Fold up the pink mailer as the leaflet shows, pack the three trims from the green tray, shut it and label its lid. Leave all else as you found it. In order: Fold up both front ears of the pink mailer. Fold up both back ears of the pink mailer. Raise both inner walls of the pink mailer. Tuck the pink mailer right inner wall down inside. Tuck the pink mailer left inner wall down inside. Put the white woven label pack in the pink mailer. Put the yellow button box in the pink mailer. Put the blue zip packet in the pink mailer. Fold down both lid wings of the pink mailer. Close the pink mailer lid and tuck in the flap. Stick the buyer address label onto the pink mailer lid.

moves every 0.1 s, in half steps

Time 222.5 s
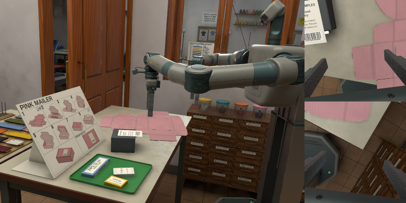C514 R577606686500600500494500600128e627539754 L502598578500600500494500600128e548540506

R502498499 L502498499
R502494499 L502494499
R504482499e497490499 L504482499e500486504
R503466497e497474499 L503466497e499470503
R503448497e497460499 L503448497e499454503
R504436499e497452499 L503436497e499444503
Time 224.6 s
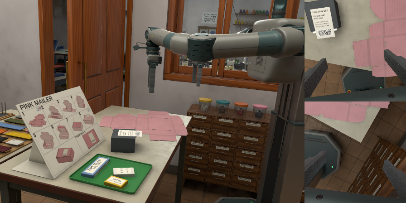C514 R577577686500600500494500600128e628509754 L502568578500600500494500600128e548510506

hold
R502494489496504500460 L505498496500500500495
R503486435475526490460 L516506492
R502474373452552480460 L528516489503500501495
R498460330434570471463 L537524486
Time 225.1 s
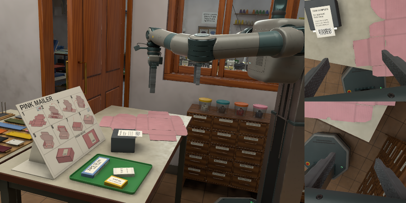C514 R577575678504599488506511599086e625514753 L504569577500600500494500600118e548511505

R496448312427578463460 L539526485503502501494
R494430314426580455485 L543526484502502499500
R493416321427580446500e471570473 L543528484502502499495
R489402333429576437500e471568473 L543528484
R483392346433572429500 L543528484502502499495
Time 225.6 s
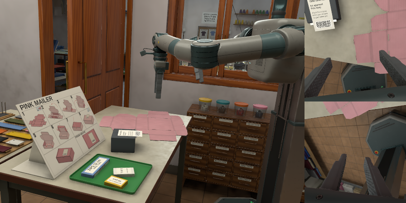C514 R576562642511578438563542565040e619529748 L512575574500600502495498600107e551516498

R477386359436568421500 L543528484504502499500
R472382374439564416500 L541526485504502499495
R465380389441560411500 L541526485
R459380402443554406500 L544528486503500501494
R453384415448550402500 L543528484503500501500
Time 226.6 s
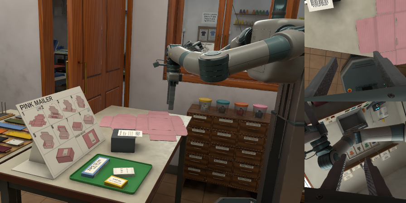C514 R558521605499505400585448496040e606547736 L527587569499600505497495600081e558526486

R423454465460526389500 L543528484
R422470467462524388500 L543528484504502499494
R424486473467522395500 L539526485
R428498478471520400500 L536524487
R430510484474518403500 L536522487503500501495
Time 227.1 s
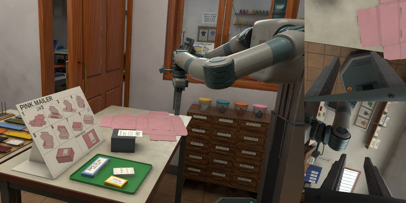C514 R541514598476487404518402509040e597539735 L536593566500600507498493600070e562530481

R429522488478516401500 L536522487
R428538491479516399500 L537522486503502501495e518512478
R427554493482518394500 L538524488
R428574497486518388500 L542528486502502499495
R434590501489520385500 L541528485
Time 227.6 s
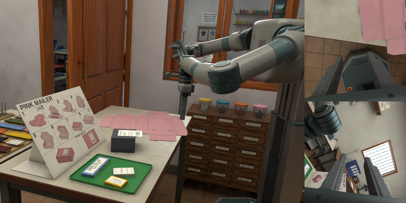C514 R526522595459496409450417526040e586520735 L543598563500600508499492600055e566533476

R445608506493524383500 L539528485502500499496
R459624509499526383500 L539528485
R472638517503530383500 L540528487503502501496
R488650526510534385500 L538528488503502501500
R505660537518536389500 L536530489
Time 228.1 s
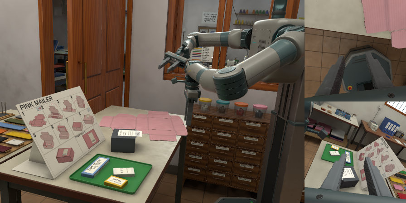C514 R517547598454531417411478541040e576503731 L550604561499600509500491600047e570538472

R523666551526540392500 L530530489502500499500
R540668566533544396500 L527530492
R553664585541546404500e433366408 L523530493
R564656602546548412500e435376396 L521532494502502499497
R573640620553548425500e447410411 L521532494
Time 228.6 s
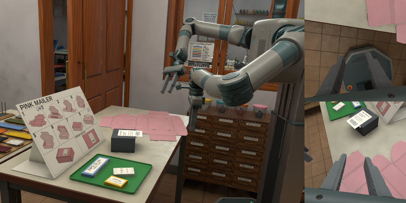C514 R524580611471575440430526567040e565481717 L555611559500599510500490599044e574541470

R581628632558548433500e463462441 L521532494
R590616637560544439500e478518476 L516532498
R595610633558540444504e487566500 L513532501501500502504
R589608612549532454500e492598514 L510532503
R575608585539522466506e500624522 L509532501
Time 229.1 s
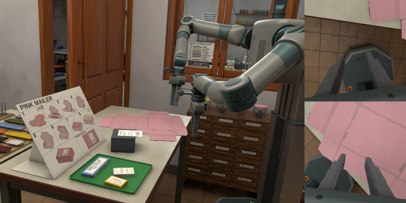C514 R540605637494598480466517593044e561484713 L558618559500599511501489599048e577546469

R558612553522512479500e510642526 L508534499e507512502
R538604528511506489500e517636523 L508532499
R524572512e517598517 L506520500
L504508500500500500503
hold
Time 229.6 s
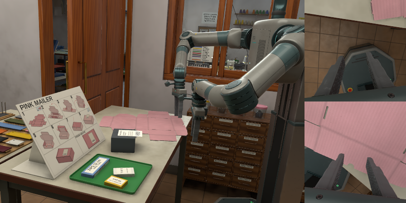C514 R548623644503599490473511596050e563506718 L559623559500599511500489599048e578548469

R504500499501500502500
hold
R502498499
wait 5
R503496497 L504498499
hold
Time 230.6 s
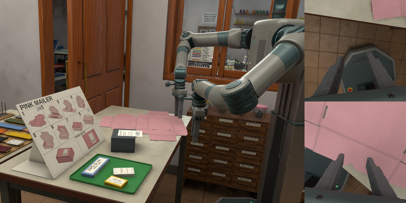C514 R548623644503599490473510596050e564507718 L559623559500599511501489599051e578548469

hold
L502498499
R502498499
hold
B500498499
B502488494
B504473486
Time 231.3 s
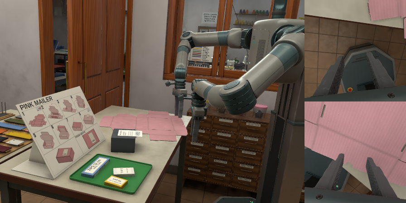C514 R548622647502600491474510596050e564506720 L559623562500599512502488599051e577548472

B506459478
B508450474
B508449474
B507456477
B504469483
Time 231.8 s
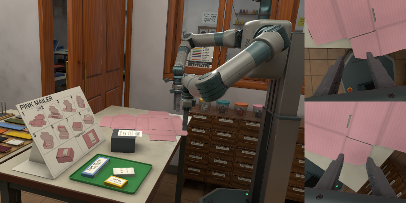C514 R549623685502599489483511598050e572506753 L552623599501599510511490599051e562548504

B502486492
hold
hold
hold
hold
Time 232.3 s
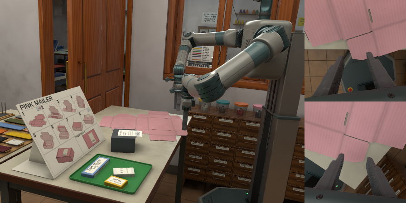C514 R549622685501600490483510598050e573506757 L552623599501599511511489599051e561548508

hold
hold
hold
hold
E501500
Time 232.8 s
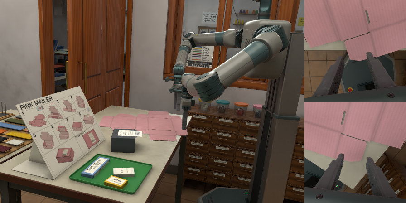C514 R549623686502599490483510598050e573506758 L552623600501599511511489599051e560548509

E514500
E540499
E565498
E576498
E563499
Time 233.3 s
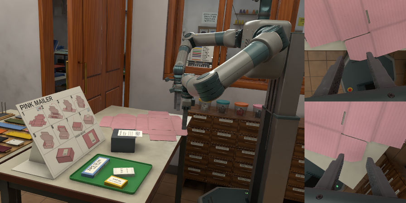C514 R549623686502599490483510598050e573506758 L552623600501599511511489599051e560548509

hold
hold
hold
hold
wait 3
R500524498e504534500 L500524498
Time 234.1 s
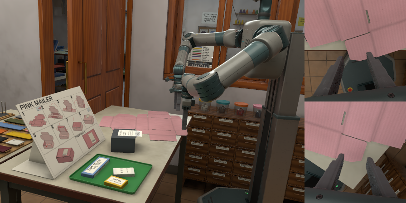C514 R549623686502599490483510598050e573506758 L552623600501599511511489599051e560548509

R498548498e501554492 L498548498
R498560498e501562490 L500560498
R498554496e494546485 L498554498
R500542496 L500540498
R502530498 L500528498
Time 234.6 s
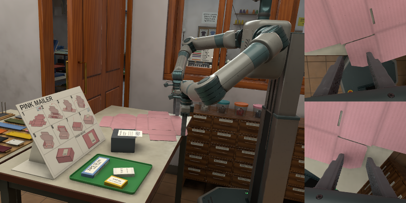C514 R548633686502599490483510598050e573515756 L551633600501599511511489599051e562552510

R504518500 L502518498
hold
hold
hold
R501504494 L503506506
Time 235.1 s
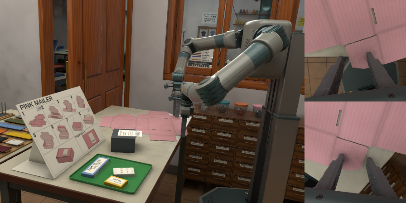C514 R548634686501600490483510598050e573517756 L551634600500599510511490599051e563553511

R503502488 L503504512
R504502481 L502502518
R503500477 L503502522
R504500479 L502502520
hold
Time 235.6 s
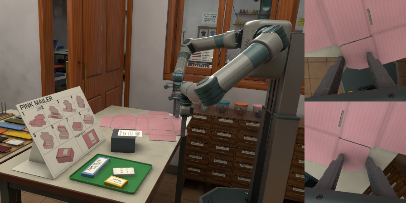C514 R549634684501600491483509598051e571517754 L551634602501600509511491599052e562553513

R503498492495500509500 L501498508505498509500
R503494492494502519500 L501496508506498519500
R501492492491504529500 L501494508507496527500
R501490492492508531500 L501490508508492531500
R499486490491520527500 L499486510507482529500
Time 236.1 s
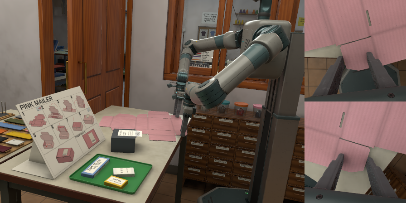C514 R548634684489599490484509598051e576520758 L551634602488599510509491599052e564556512

R496482486490528521500 L497482510509472523500
R496478486486526516500 L495476513514476514500
R498472486481516510500e531500527 L497472512517484510500e514502480
R500466484479506509500 L500466514521494510500
R502464480479502509500 L502464518521496512500
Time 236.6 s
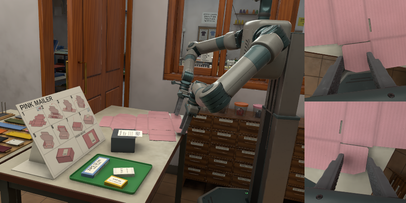C514 R548630683476596485498515599051e584523764 L550630603476596514497484599052e568558509

R503462473478502517500 L501462522522496518500
R502464468476504523494 L501464528521494524493
R504470463481506530500 L500470534518494530500
R502476466488508534491 L500476534510492535491
R502484468494510535500 L500484532504490536500
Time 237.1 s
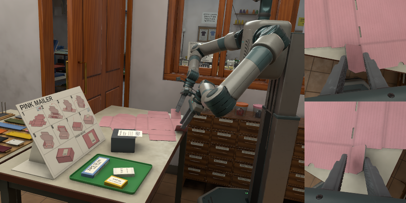C514 R548624677461589474497527596037e593527769 L550624608460588524497473596037e573563507

R503492471498510534487 L501492528500490536488
R512506480499508528500 L510504519497492529500e519544540
R519514490502506520500 L519516510496496519500
R518514496 L518516502
R512508499
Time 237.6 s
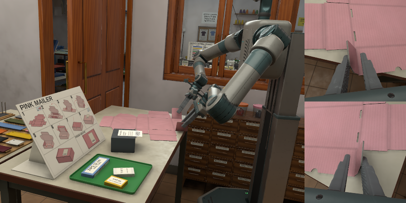C514 R550625674445580477497526597024e598538767 L552625612444580521497473596025e577571514

hold
L504500498
hold
R502500500500500500476 L504498500500500500475
hold
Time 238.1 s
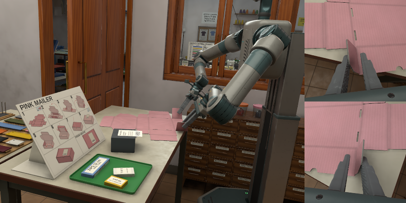C514 R550625674445580477498526597016e598539767 L552626612444580520497474596020e577572515

R502498498
R502498498
hold
hold
R499494494493500479500e474466499 L497494490508500479500
R499488492487502459500 L494488481515500458500
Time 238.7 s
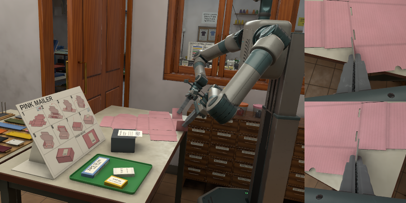C514 R550625674449582476499528596002e598538767 L552625612448582522496472596002e577571514

R502482484479506442500 L492484469523498441500
R509482475476512434500 L497484458527496434500
R518482468472516431500e442428487 L504484447528492432500e501408403
R524484463470522431500e446440482 L509486441530488432500e513412406
R526486463468528431500 L511488438530482432500
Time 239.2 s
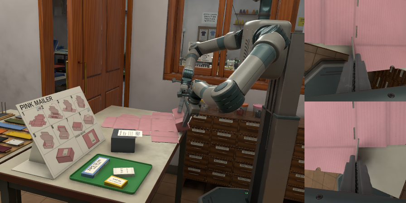C514 R552623669486591461522542588002e588523767 L552623603487591540480458589002e576554495

R524490465468534431500 L509492441530476432500
R517492472468538433500 L504496447528470432500
R510496479468542433500 L499498456526466432500
R503498490468546437500 L496500464523460435500
R500500496471552439500 L493502475521454437500
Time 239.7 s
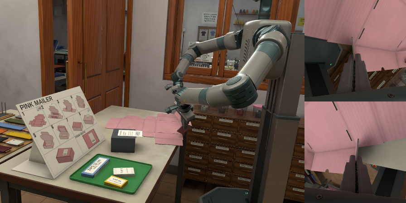C514 R555622664511580441557544570002e586523765 L552622594516579559449455573002e583546484

R498502502473556443500 L494504481519448439500
R497504506477560444500 L494504487517442442500
R497504506480564448500 L499506490514438446500
R501504506484566452500 L501506492510434450500
R504504504489568455500 L505506495507432453500
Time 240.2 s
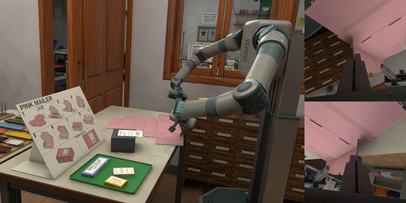C514 R554623666509559420593523528002e596533768 L550623591516559579410476536002e592550480

R506504503493568455500 L508506497505432453500
R502504502496560448500e515494510 L504504500498442448500e516490484
R494502501501546439500 L496504502493456438500
R486502498504530429500 L486504502490472429500
R480504498505520423500e438500465 L480506502489480423500
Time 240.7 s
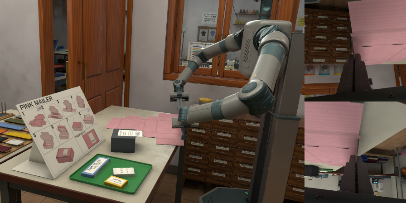C514 R553624666503554416599484494002e600534770 L549624590511554584401515503002e595550478

R477504497507516421500e441514459 L478506503487484421500
R482504498509516418500e447524456 L480506504485484419500
R484504498511516420500e452528455 L484506504483484421500
R488508497513518420500e448526452 L487506506479484422500
R488508497517516421500e450528449 L487508506475484422500
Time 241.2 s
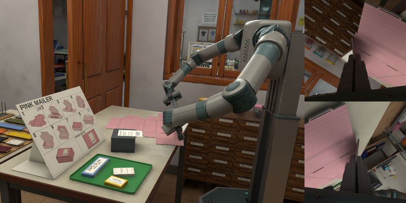C514 R549625667520550416578440483002e590538762 L545625590528550582421560490002e584551486

R488510497521516421500e454532447 L487510506473484423500
R492508497519512435500e462530454 L491508505475488439500
R498504496e474520467 L498504504483494462500
L502504502
hold
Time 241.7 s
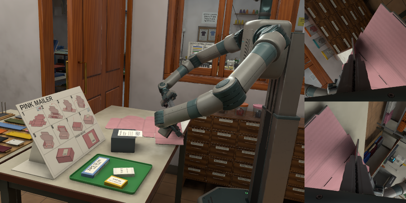C514 R546625667530549418550419470002e585542756 L542625591538548579448582476002e576551493

hold
hold
R512502497496490515500 L512504501504508514500
R518498498490486537500 L516500500510514537500
R522494497486480556500 L520496500517518556500
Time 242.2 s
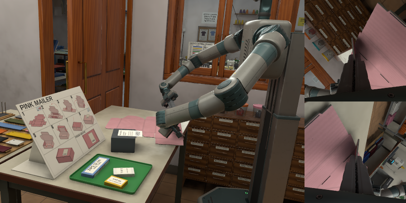C514 R547626667527549417559424474002e587543758 L543626591535549580438576480002e578551492

R524488497488478566500 L524492499518520566500
R524488497490478572500 L526488501516520571500
R524488497493480575500 L524490501515520573500e544492461
R524492497495480575500 L524490501511520575500
R524492497499482577500e557488538 L524492501509518575500
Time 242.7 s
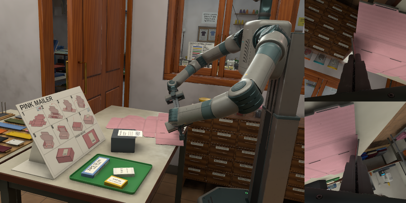C514 R551624666512554416592462489002e599543766 L547624590519553582408538497002e588550483

R524494497501484576500e559488535 L527494503507516576500
R526494497503482574500e554490530 L527496503505518574500
R518494496501472564500e530498515 L520496502503526564500
R509494495502458554500 L512496503500536554500
R499496494505446542500 L502498504497544543500
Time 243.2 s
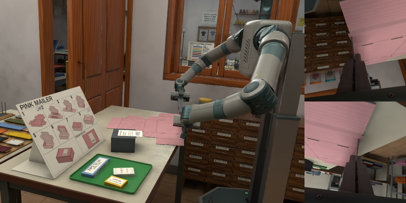C514 R555623666502557418599507507002e608541771 L551623590508556582401493514002e597549477

R491496493510436533500 L497498506494550535500
R487496489513430523500 L493496509493552523500
R484496488514428514500 L491496509492552515500
R482494486515426506500 L491496511491550507500
R482494484516426502500 L489496511490548503500
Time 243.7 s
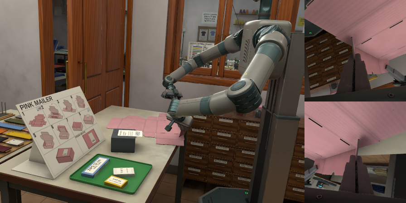C514 R552623665533565431582517555002e592543762 L549623591528562573415481549002e587550483

R482494480516426500500e371494394 L489496511490546499500
R484494480516426500500 L489496511490544499500
R485494478516426500500 L491496513490544499500
R487494477516428500500 L491494513490544499500
R491494477516428500500 L493496513490546499500
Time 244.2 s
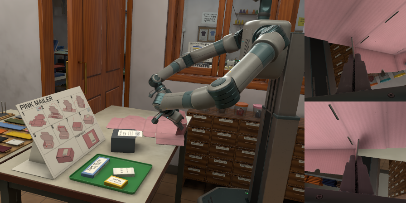C514 R549622661562571465542508590002e568541739 L547623593549567556435485575002e572550496

R493494475516428500500 L493496513490544499500
R495494474516426500500e421486360 L495496513492538499500
R497496474516426500500e431486359 L495496511494530499500
R499496476516426500500e444486362 L499496508496520500500
R501496476516426500500e454490362 L500496504
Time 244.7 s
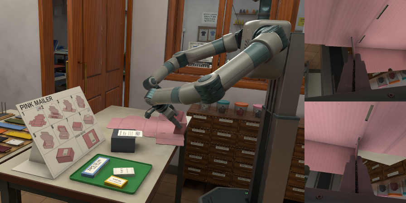C514 R548622656569571509491497600002e553539712 L546622595560570539455489589002e562549509

R503496477516426500500e462488367
R505498477516426500500e466476367
R510498479516426500500e473472370
R510498483514432500500e476462380 L502498502500502500500
R503498494506470501500e485468439 L501498508494522499500
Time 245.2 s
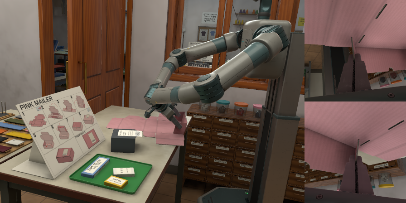C514 R549622651557568546447488584002e546535687 L546622595560570539456489589002e561549510

R497496506496516500500 L498498516490546499500
R490496519488550501500 L497498525484566500500e425482632
R491496527484566502500 L496496531482574500500e425478650
R493496525484570502500 L499496528482576500500e435478653
R497494523484572502500 L503496524482576502500
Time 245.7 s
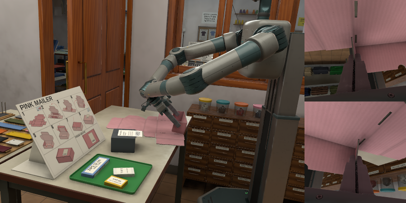C514 R548622654566571526470492595002e546532697 L545622599569572506495497600002e549546532

R498494520484572502500 L507498521482578502500e457474650
R501496522484572502500e547518629 L507498523482578502500e457456652
R503496524484572502500 L509500523482578500500e466446653
R505498524484572500500 L510500521482576500500e473446652
R507496523484572500500 L512500519482576502500e488460640
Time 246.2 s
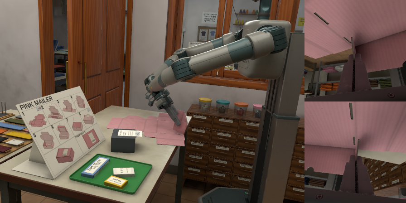C514 R548622659566572479525504597002e556534724 L546622605557570457552510585002e541538561

R508498519484568500500 L512500515484568502500e498468621
R508496513490548501500 L507498505492530503500e496468565
R507496505494524503500 L499496492502488504500
R504494498498506502500 L494496481511454505500
R501496494500498502500 L491498475515438504500
